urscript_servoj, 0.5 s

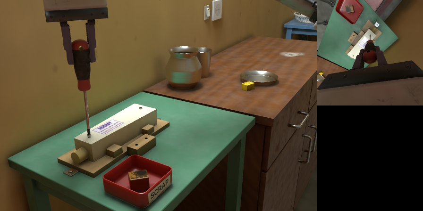R joints 3 116 -92 67 -66 98 102, 747 324 1013, 1 0 -100, 60 80 1, 31. Torso joints 535. Base. Camera 243 770 1179, 54 -75 -39, -82 -57 -3
servoj([0.0595, 2.0227, -1.6107, 1.1716, -1.1451, 1.7017, 1.7730])
rq_move(183)
set_torso([0.535])
set_base([0.000, 0.000, 0.0000])

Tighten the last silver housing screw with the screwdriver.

servoj([0.0584, 2.0363, -1.6492, 1.1849, -1.1060, 1.6816, 2.8141])
rq_move(205)
set_base([0.000, 0.000, -0.0001])
